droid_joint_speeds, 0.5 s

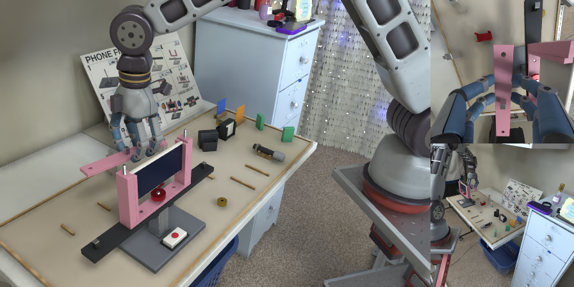R joints 13 35 86 1 57 -136, 891 -136 1008, 4 1 -100, -53 85 -1, 24, tips 19 -18 146, 18 22 146, -18 21 146, -18 -19 146. Torso joints 420. Base. Camera 940 519 1429, -28 -80 -52, -96 28 7

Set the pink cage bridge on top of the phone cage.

[-0.15, -0.31, 0.16, -0.02, 0.20, -0.04, 0.93, 0.000, 0.000, 0.000, 0.000, 0.000, 0.000, 0.000, 0.000, 0.000, 0.000, 0.000, 0.000, 0.000, 0.000, 0.000, 0.000]
